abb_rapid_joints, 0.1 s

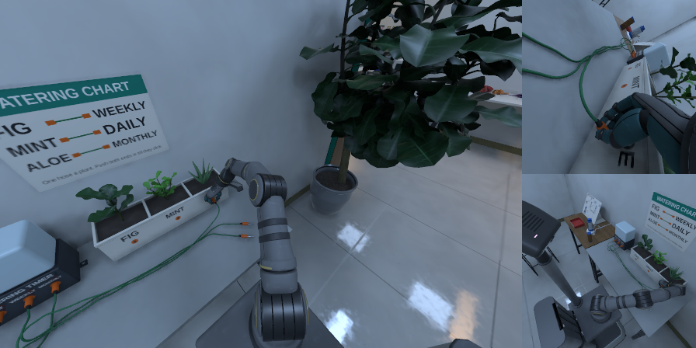R joints 39 54 27 68 22 60 -124, 582 -97 56, 28 -2 -96, 9 100 0, 9, tips 14 28 104, 19 49 106, 3 50 105. Torso joints 525. Base. Camera 5 102 688, 59 -50 -63, -65 -76 0
MoveAbsJ [38.6,54.2,26.6,68.3,21.9,60.2,-124.1], vmax, fine, tool0;
g_MoveTo 9.3;
Set_thumb [14.1,28.1,104.3];
Set_index [19.1,49.4,105.6];
Set_middle [2.6,50.5,105.0];
Set_torso [524.8];
Set_base [0.0,0.0,0.0];

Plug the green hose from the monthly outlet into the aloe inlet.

MoveAbsJ [38.7,53.8,26.6,68.4,21.9,60.4,-123.9], vmax, fine, tool0;
g_MoveTo 10.6;
Set_thumb [14.1,27.5,104.2];
Set_index [18.9,50.2,105.5];
Set_middle [2.6,51.3,105.0];
Set_base [-0.2,-0.2,0.0];
